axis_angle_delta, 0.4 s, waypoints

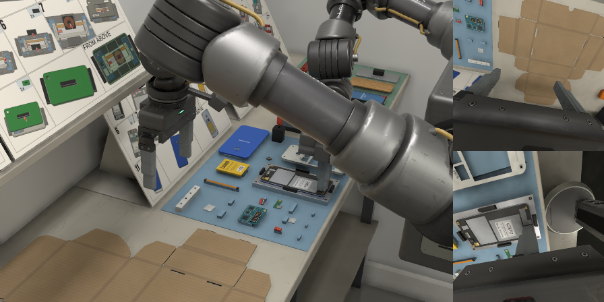R 366 -216 31, 0 0 -100, -100 -4 0, 0. L 538 147 215, 0 0 -100, 0 100 0, 110. Base. Camera 17 1048 823, 36 -79 -49, -90 -43 4

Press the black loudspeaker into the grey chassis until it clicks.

right position: 0.0 0.0 -0.8; rotation: 0.45 0.89 -0.04 0.4
